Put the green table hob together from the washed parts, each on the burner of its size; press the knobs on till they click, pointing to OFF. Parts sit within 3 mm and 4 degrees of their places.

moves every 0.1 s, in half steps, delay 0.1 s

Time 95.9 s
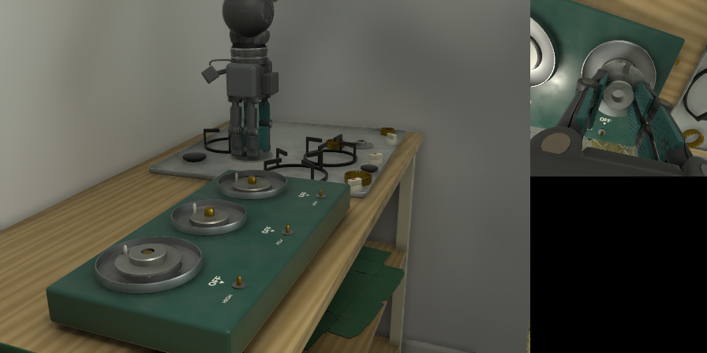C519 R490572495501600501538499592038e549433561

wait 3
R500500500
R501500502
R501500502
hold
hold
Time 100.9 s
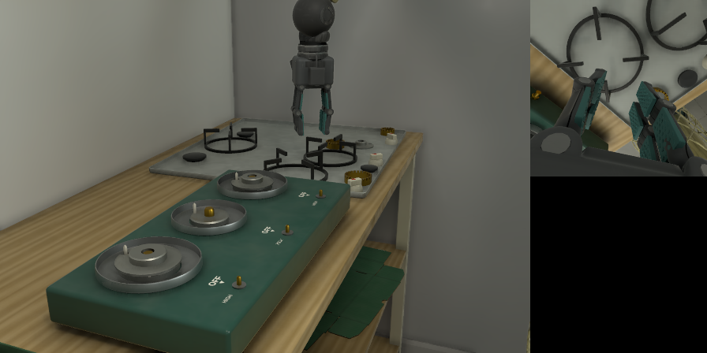C519 R522576552500600500599500511043e578418585

R536508565502536499500
R536506565502538499500
R535506566502538499500
R536506568502538499500
R535506566500538500500
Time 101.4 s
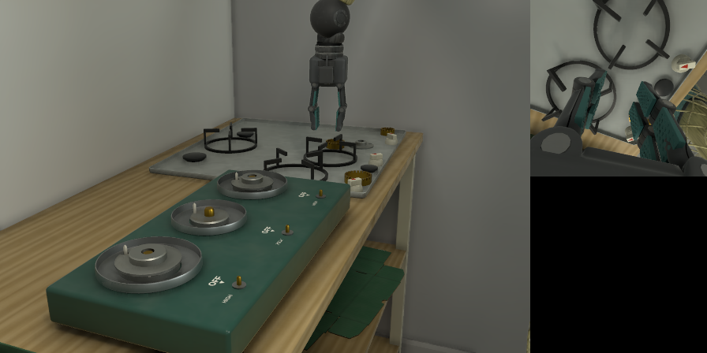C519 R532578570500600500597500475043e586416589

R536508565500536500500e531498522
R538508567502536499500e528498519
R538506567502538499500e526498516
R536506565502538499500e525498514
R536506565502538499500e523500515
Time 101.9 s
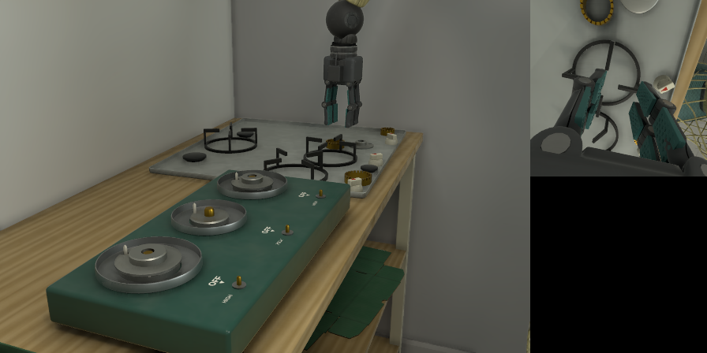C519 R543580589500600500582500442043e595416595

R536508565502538499500
R536508565502538499500
R536508565500536500500
R536512565500536500500
R535516559502538499500
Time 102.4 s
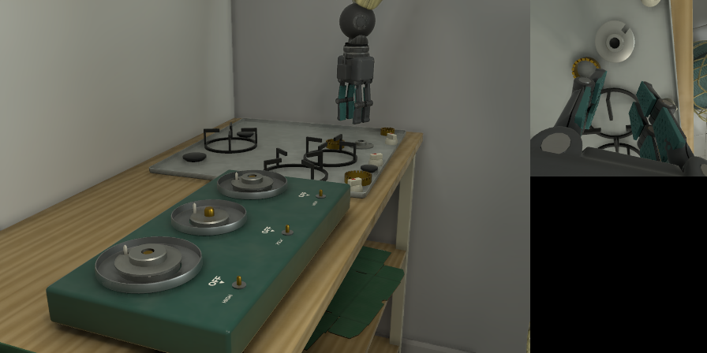C519 R553582606500600499556500417043e603416601

R527518552502538499500
R518522536502534499500
R515524524502530499500
R509520513502522499500
R502512503501514502500
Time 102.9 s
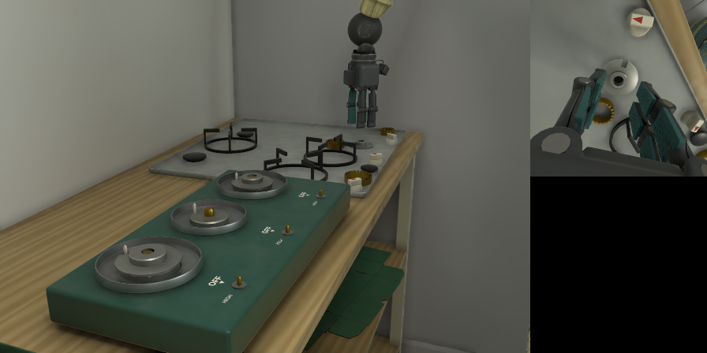C519 R559588618501600500527500404043e603420604

R502504499
hold
hold
R499500498
hold
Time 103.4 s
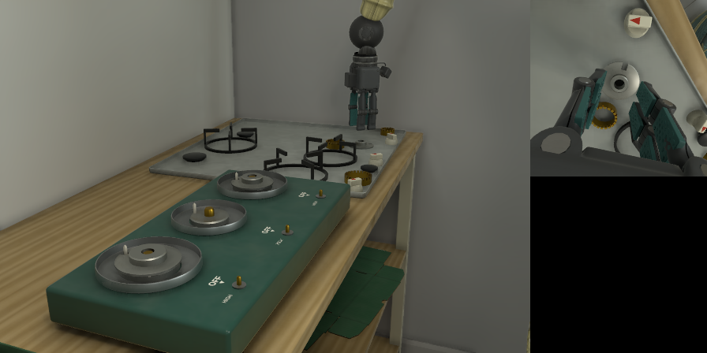C519 R559590618500600500523500403043e602421604

hold
R499498498
hold
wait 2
R499520496
R501540494500502500500
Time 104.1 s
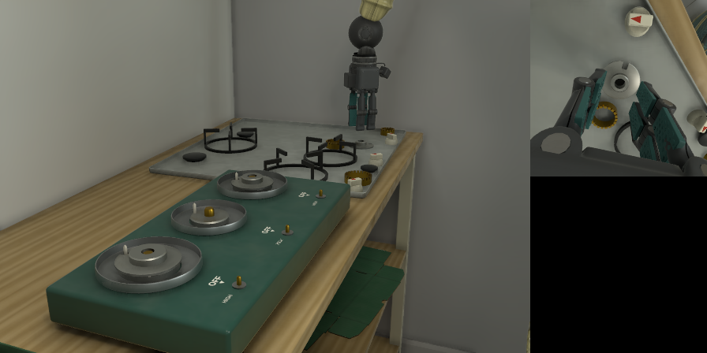C519 R559590618500600500524500403043e601421604

R500544497
R500534500
R502522499
R500514497
R499508498
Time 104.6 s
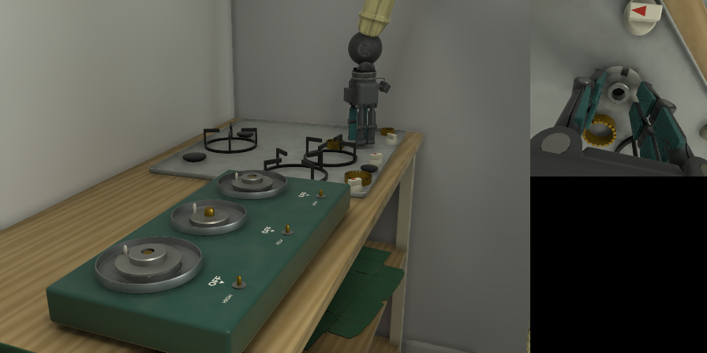C519 R559600617500600500523500403043e594428605

R499504498
hold
R502500499
R502500499500500500475
hold
R500498500
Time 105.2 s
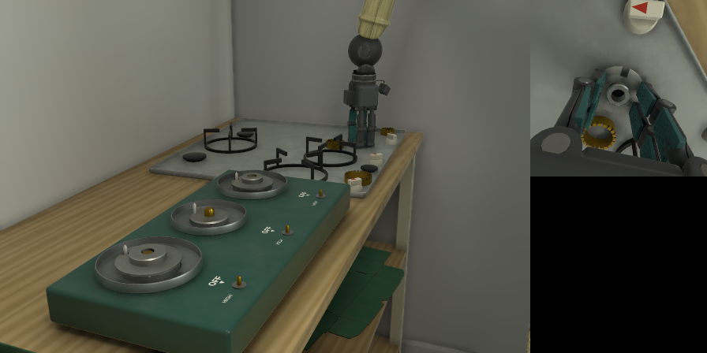C519 R559601617500600500523500403043e593429605

hold
hold
hold
hold
hold
hold
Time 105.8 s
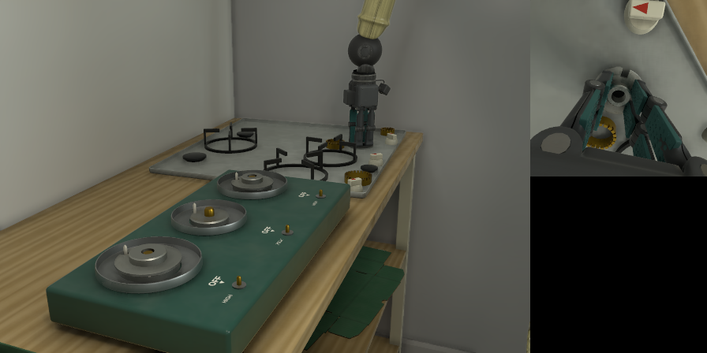C519 R559601617500600500523500403026e593429605

hold
R500488497e510494500
R500476497e518484497
R499460498e525472494
R497446492e531462488
R487438475502492499500e527454479
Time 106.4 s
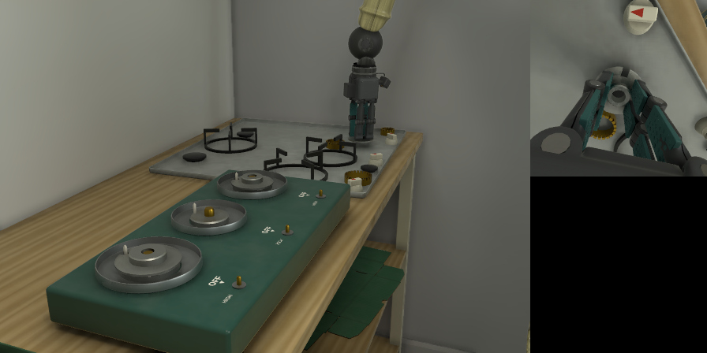C519 R559596617500600500523500403026e597425605

R479436456500484497500e518454470
R468442437499474498500
R462456422500468500500
R458470417500464500500
R455480412498462501500
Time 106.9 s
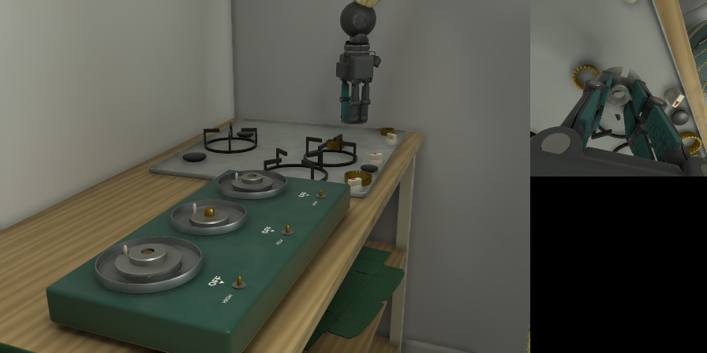C519 R551580602500600501543501410026e599414595

R455486412498462501500
R456488411498462501500
R456490411499462498500e467500474
R455490409500462500500e467502474
R453492410498462501500e466502473
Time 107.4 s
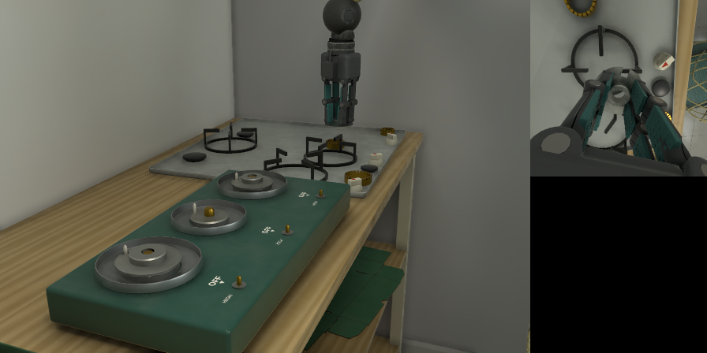C519 R540577581501600501570500428026e589411585

R456492411498462501500e466502473
R456490411498464501500e467504474
R456490411498462501500e466506473
R455490412498462501500
R455492412497462500500
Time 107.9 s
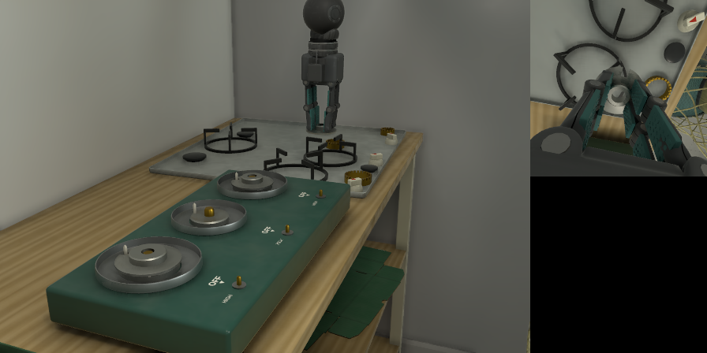C519 R526575554500600501592500461026e578411576

R455490412498462501500
R455490412498464501500
R455490412500464500500
R455492412500462500500e465520478
R455490412498462501500
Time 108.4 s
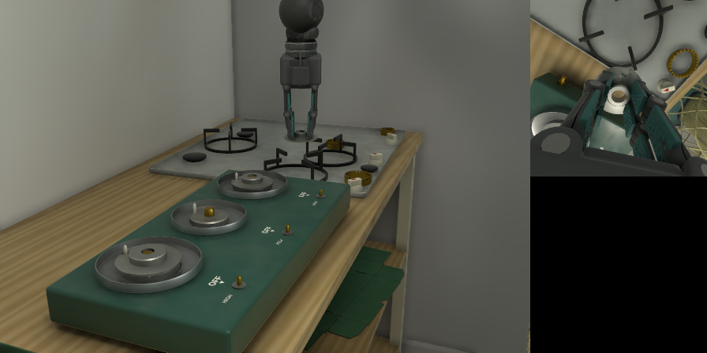C519 R513573530501600501600499496026e568414568

R456492414498462501500
R456490411498462501500
R456490411498464501500
R455490412500462500500
R455492412500462500500e460532472
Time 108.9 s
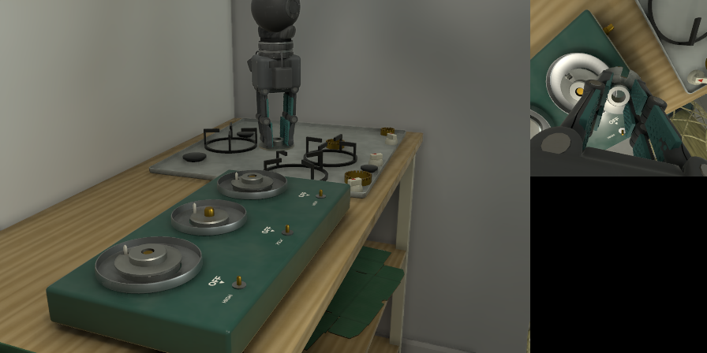C519 R501570506501600501595499531026e558420559

R455492412498462501500
R456492414498462501500
R456490414498464501500
R455492412500464500500
R455492412500462500500
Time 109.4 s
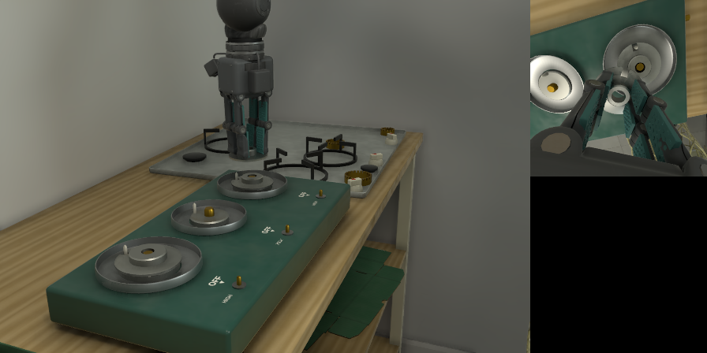C519 R489568485501600501580499560026e547428550

R456494414498462501500e464538459
R460498420498462501500e466540463
R465504429498464501500e469540463
R472514444500466503500e472538468
R479520461501470502500
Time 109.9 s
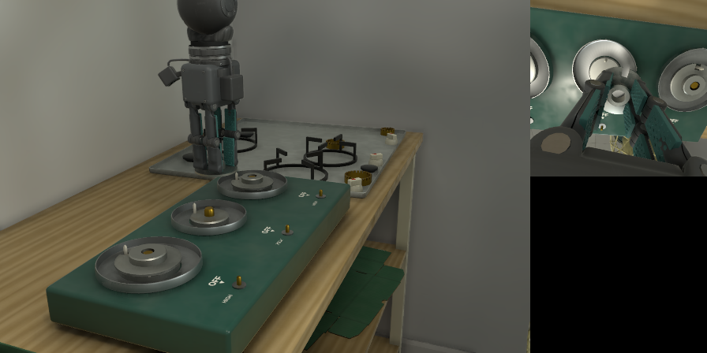C519 R478568462501600501553499585026e537438538

R489520478500478500500
R495516493498488501500
R499508498498494501500
hold
hold
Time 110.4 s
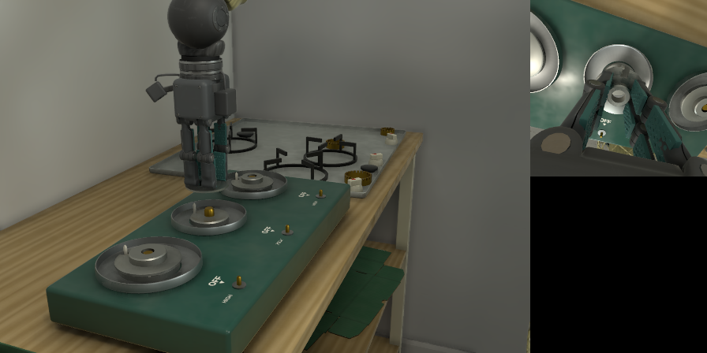C519 R474572457501600501537499593026e533445534

hold
hold
R503498500
R503498500
hold
R501500502
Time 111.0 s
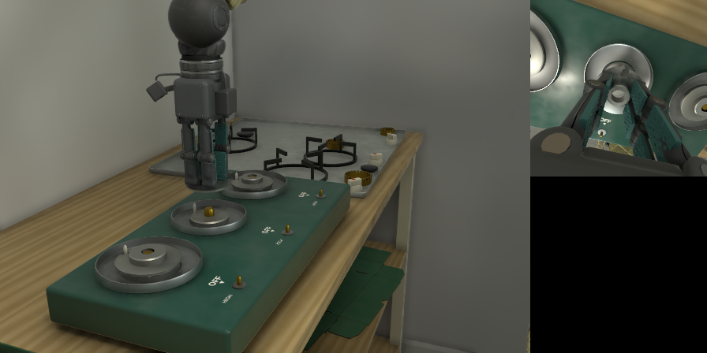C519 R475572457501600501537499593026e533444534

hold
hold
R502522499
R502544499
R500548500
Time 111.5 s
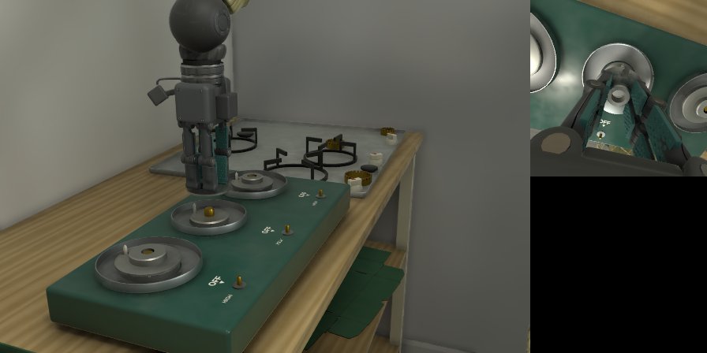C519 R475575457501600501537499593026e533445534

R499536498
R502528499
R502520499
R500514500
R500510500
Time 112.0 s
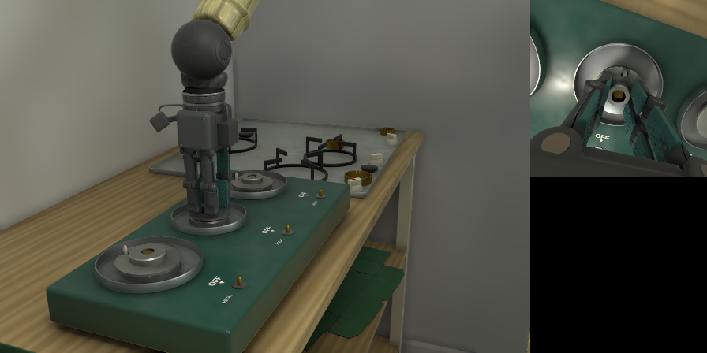C519 R475584457501600501537499593026e530450532

hold
hold
R500502500500500500511
hold
hold
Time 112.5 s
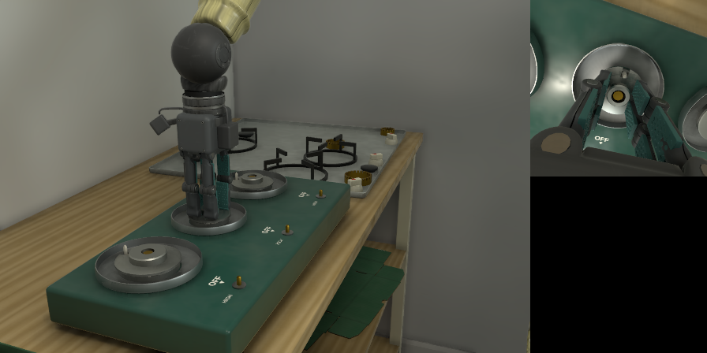C519 R475585457501600501537499593038e530451531

hold
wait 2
R500488500
R501476502e507488510
R505460504e512480516
R510448510500500500536e517468520
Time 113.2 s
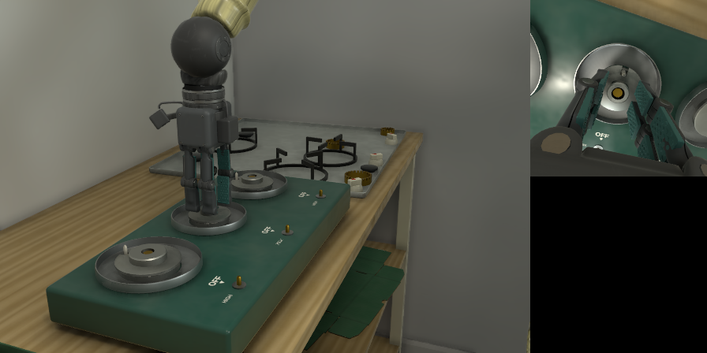C519 R475583457501600501537499593038e531450532

R525446529500506500500e528454532
R543454550500514500500e535448546
R556470568500524500500
R562484576500532500500
R566498579499536498500
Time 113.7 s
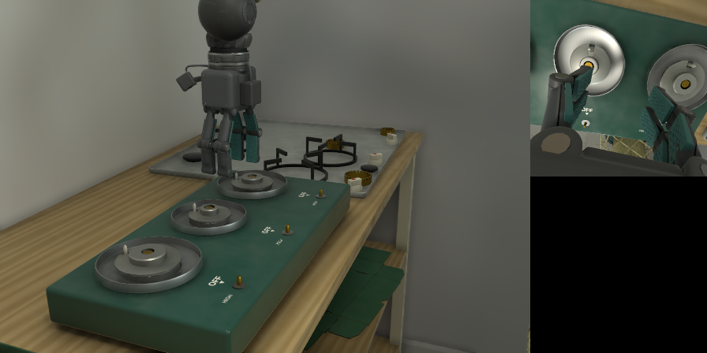C519 R485570469500600501549500587074e539437542

R567504580500536497500
R566508583502536499500e540462543
R565508581502536499500
R567508580502538499500
R567510580502538499500
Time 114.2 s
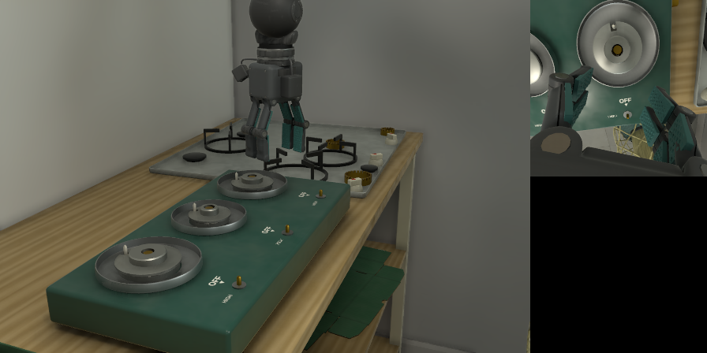C519 R502571489500600501574500568074e551425554

R565510581500536500500
R565508581500536500500e542470529
R564508580502536499500
R566510579500536497500
R566510579502536499500
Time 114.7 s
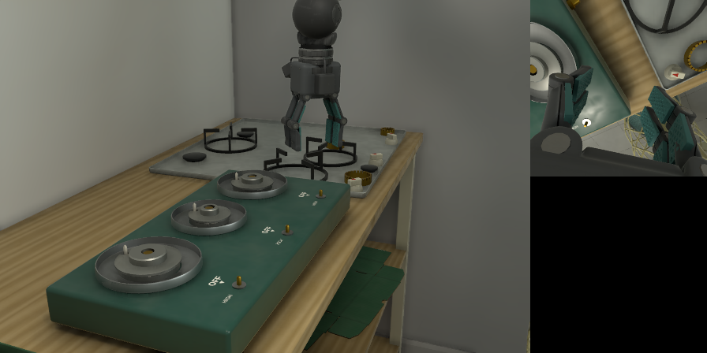C519 R520574512500600500593500538074e562415561

R567508580502536499500
R565510581502536499500
R564514580502536499500
R558520572502536499500e510486490
R550526560502536499500
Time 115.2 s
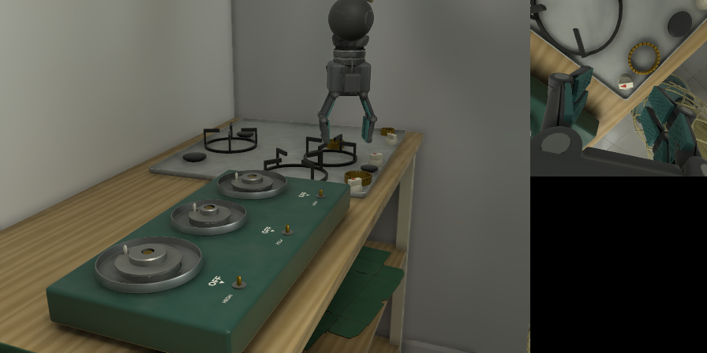C519 R538577533500600500600500504074e572408563

R536534543502534499500
R522536528502528499500
R512530514502520499500
R503520505502514499500
hold
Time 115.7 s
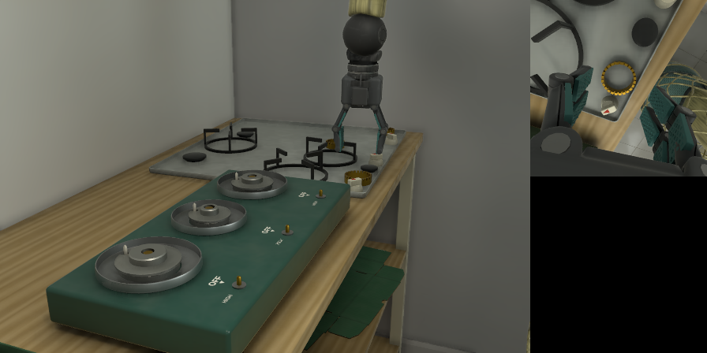C519 R547585544500600501597500474074e564409552

hold
hold
R500500497
hold
hold
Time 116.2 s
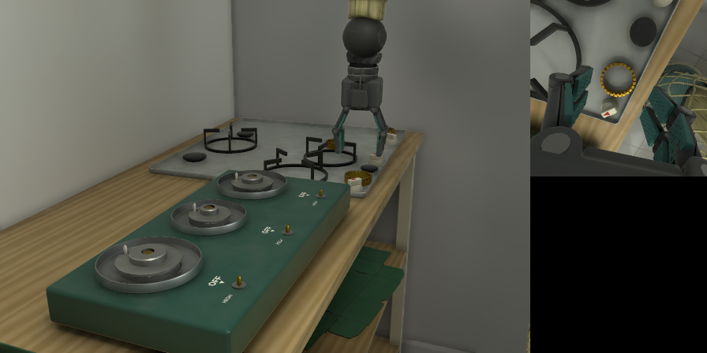C519 R547586544500600501596500472074e562410549

R500524500500512500500
R500548500500524500500
R498552497500526500500
R499542498500526500500
R503530500500516500500
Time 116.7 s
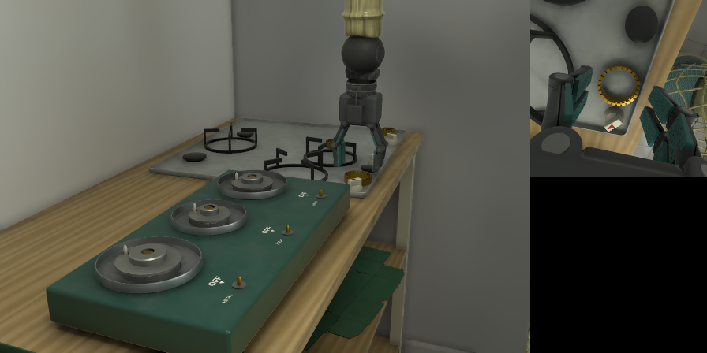C519 R546595544501600501591500458074e551417536

R502522503
R500514500
R499510498
R499504498
hold
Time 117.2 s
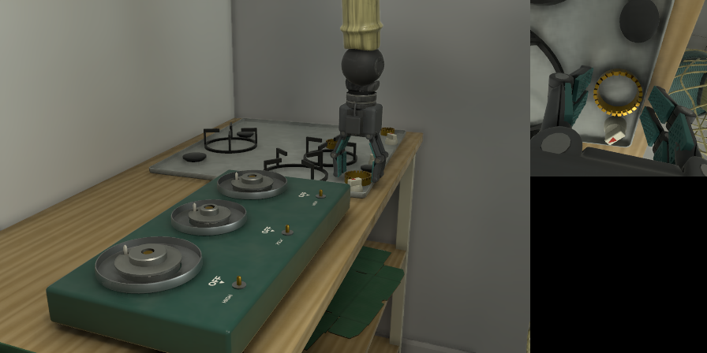C519 R546600544501600501588500453074e545423530

R502498499500500500475
hold
hold
R500500500
hold
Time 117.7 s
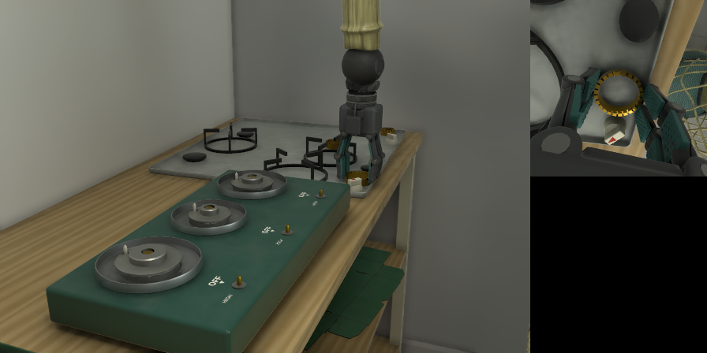C519 R547600544501600501588500453058e545423530

hold
hold
R500488500
R500474500
R499456498
R495440493
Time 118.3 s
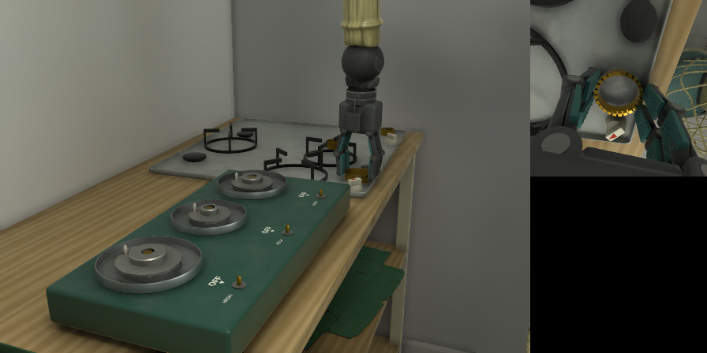C519 R546598544501600501588500453058e547420533

R484428477501506502500
R473424458500510500500
R458432437500516500500
R447448422498520501500
R440466412498522501500e501492484
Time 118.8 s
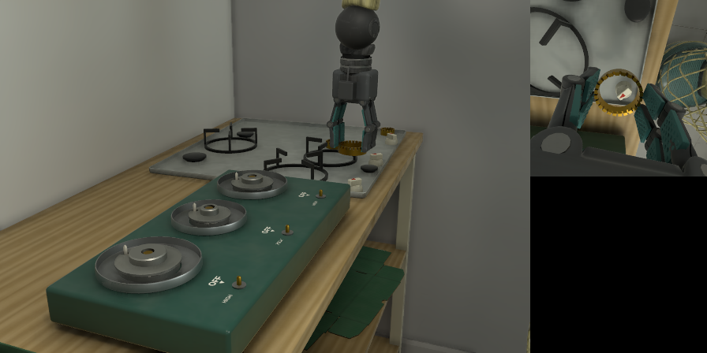C519 R541579536500600502585501447058e566406548

R438476406499524498500e486502470
R438484406499524498500e476506456
R438488406498524501500e473510448
R437490408498524501500e472510446
R437488408498524501500e473512445
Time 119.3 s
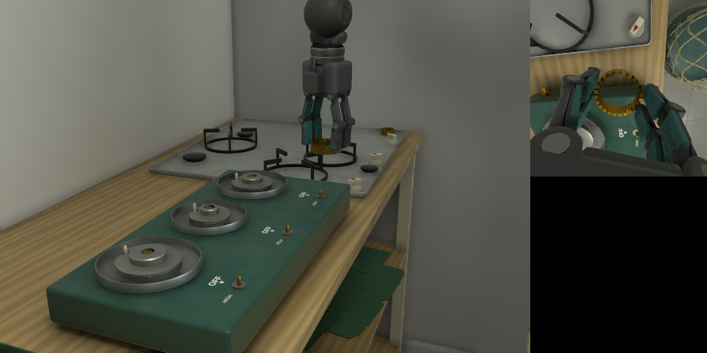C519 R524573512501600502571501429058e562405538

R438488406498524501500e475514444
R438490406498522501500e475516441
R437490408498522501500e474516440
R437488408498524501500e476518439
R438488409498524501500e479520439
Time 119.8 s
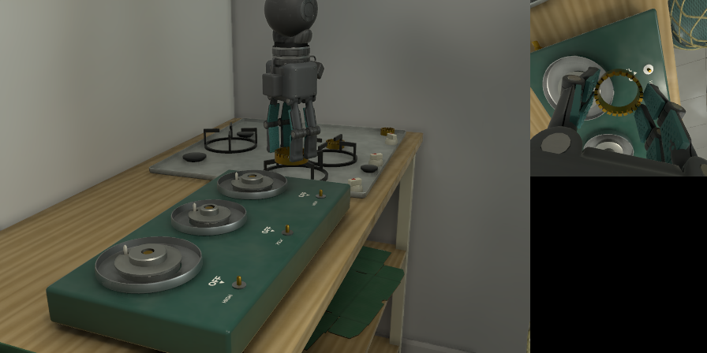C519 R506570486501600501554501416058e555409522

R441488410501524502500e479522439
R441490410501524502500e479524436
R438490409498524501500e481526435
R437488408498524501500e481528435
R438488409498522501500
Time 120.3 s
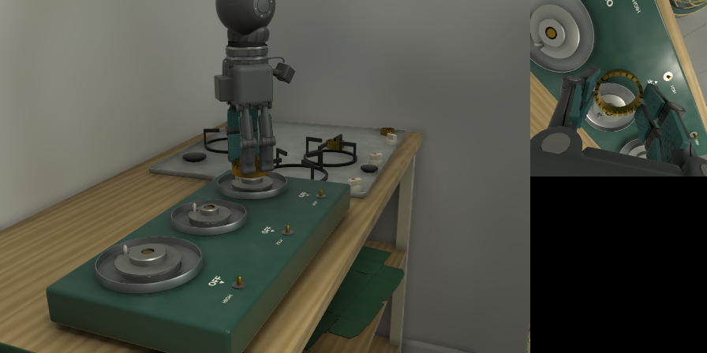C519 R489568461501600501533501405058e549416504

R438488409498522501500
R440490408498524501500
R440490408501524502500e485542434
R439492411501524502500e476552456
R442498418500524503500e468560476
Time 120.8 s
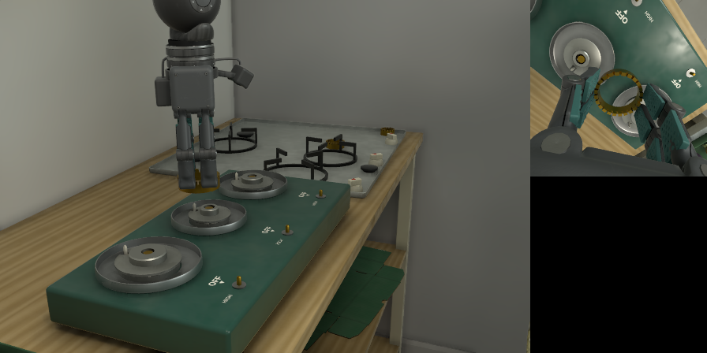C519 R474565439501600501513501401058e544426486

R449506428498524501500e463566489
R460518447498522501500e466564497
R472526464498518501500e472556498
R486526480500512503500e480538502
R495518493500508503500e487522506
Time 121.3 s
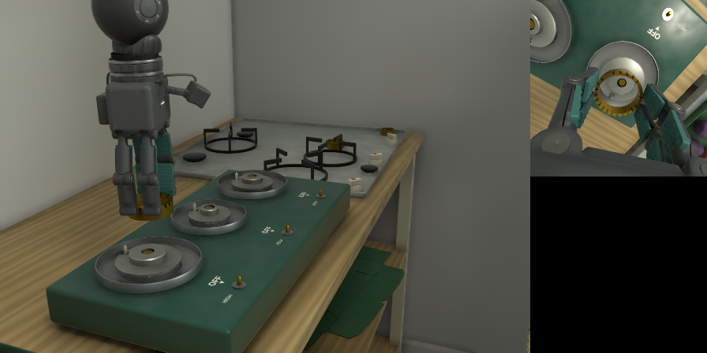C519 R459568418501600501490501401058e535443482

R500508500
R500502500
R500498500
hold
R500502500
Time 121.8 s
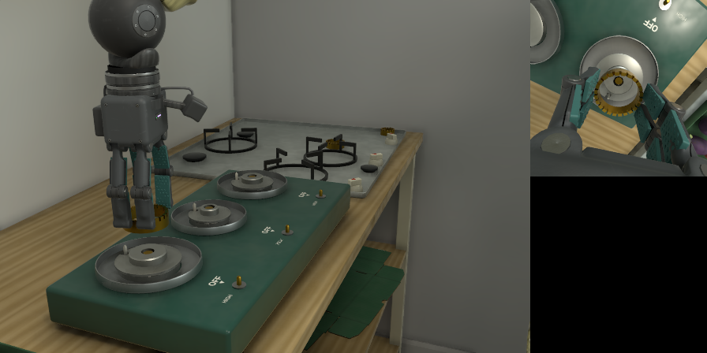C519 R459571417500600501487501401058e533446483

R500522500
R499542498
R499546498
R500536500
R501526502500500500500
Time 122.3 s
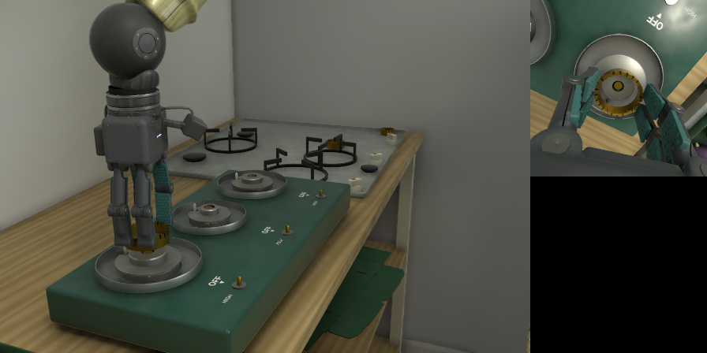C519 R458578417500600501487501401058e532450482

R501520502
R502516499
R502510499
R500502500
hold
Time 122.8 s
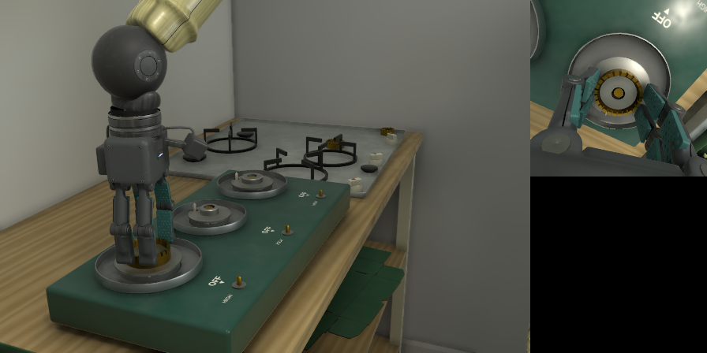C519 R458583417500600501487501401058e531453481

hold
R500502500500500500511
hold
hold
R500500500
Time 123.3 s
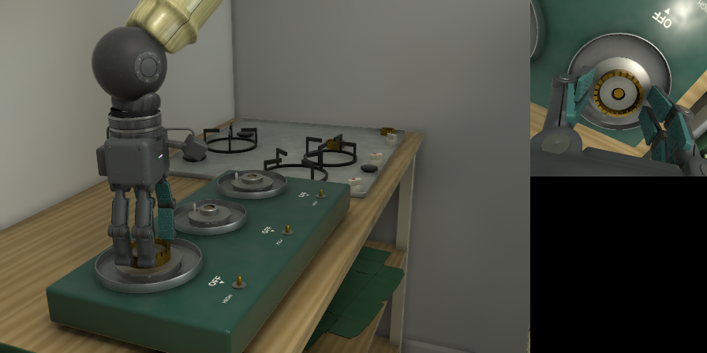C519 R458583417500600501487501401070e531454481

hold
hold
R500488500
R501474502
R505458507e506472515
R509450516500500500488e509462523
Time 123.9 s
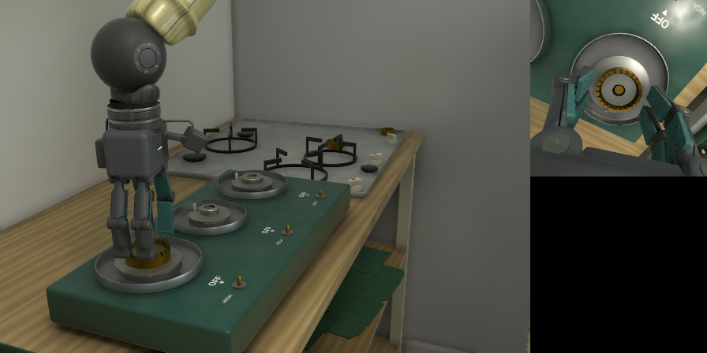C519 R458580418500600501487501401069e531452481

R517452544e513448540
R528462571e517440554
R535476588500502500500e518440563
R540488594e518446566
R542496598
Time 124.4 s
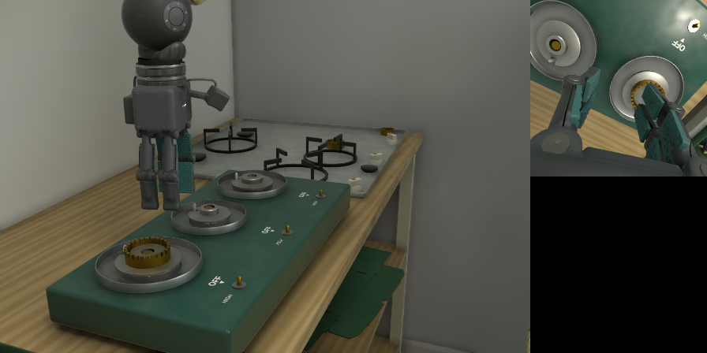C519 R465570434500600501486501401057e535438493

R542502600
R540504601500502497500
R540506601e517470569
R541506599e519472568
R541506599502502499500e521474564
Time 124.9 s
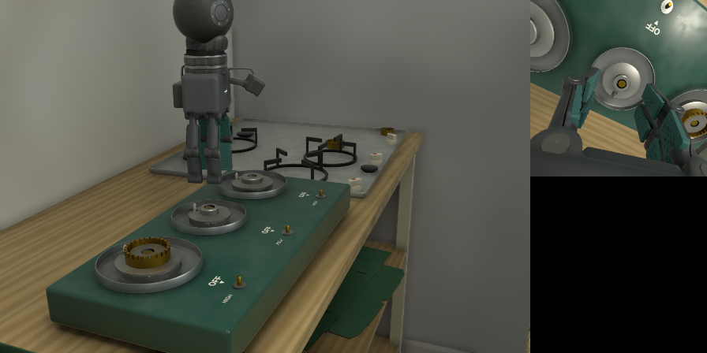C519 R476570459500600501485501401057e541426511

R540504597
R541504599500502500500
R539504600
R541506599e524482564
R541506599502502499500e525486566
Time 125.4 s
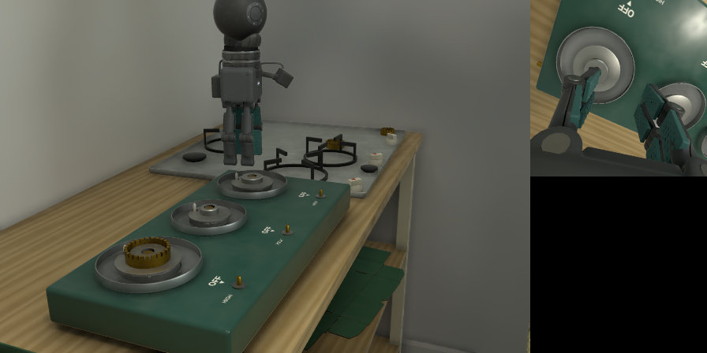C519 R488572489500600500483500401057e547419528

R539506600
R541506599
R541504599502502499500
R541504599e534490564
R541504599e534494569
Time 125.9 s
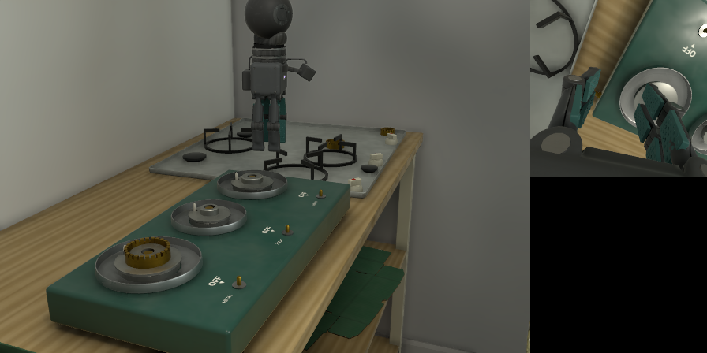C519 R500574516500600500481501402057e555415545

R539506600500502500500
R539506600
R541504599502502499500
R541504599e542498563
R541506599e545502566
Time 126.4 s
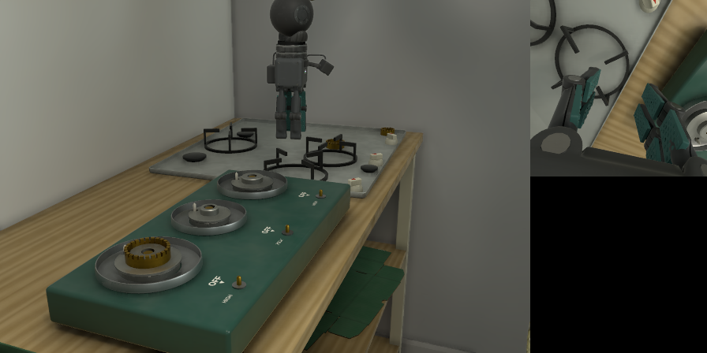C519 R510575540500600500480500402057e566414564

R540506601502502499500e546502565
R542504600e550504563
R540504597e551506562
R540504597503502500500e553508561
R541504599e557510560
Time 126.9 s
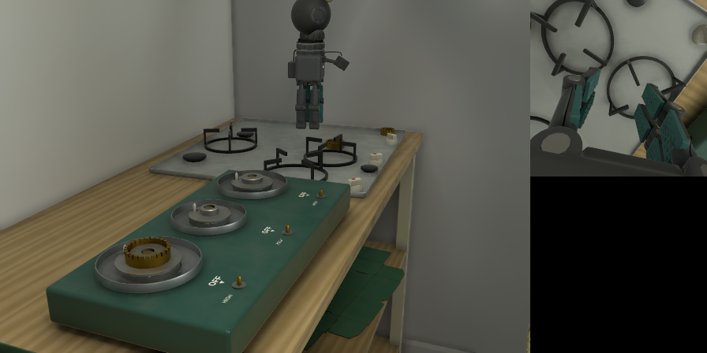C519 R521576568501600500479500402057e580415583

R542504600e559512559
R539506600500502500500
R539506600
R540506597502502499500
R538508591e551520545
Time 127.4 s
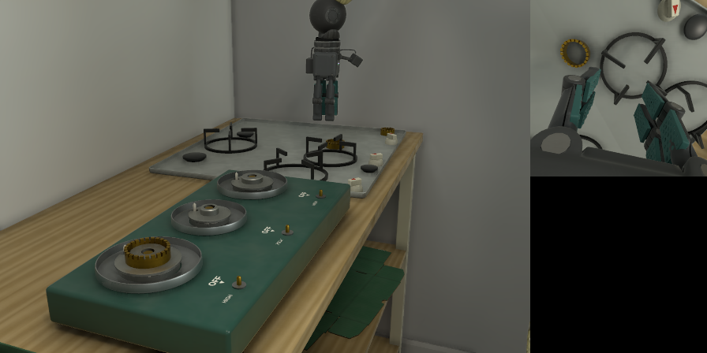C519 R534578598500600500477500403057e598420600

R531514578502502499500e543524540
R526522560e525524529
R517524544503502500500e510520517
R509522523
R503516508
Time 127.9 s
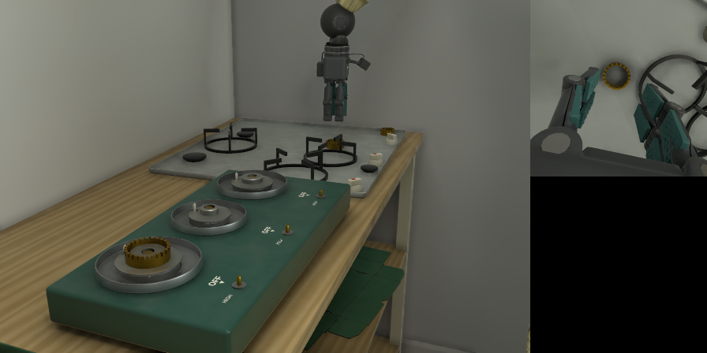C519 R541583615500600500476500403057e608426611

R501508502
hold
R500498497
hold
hold
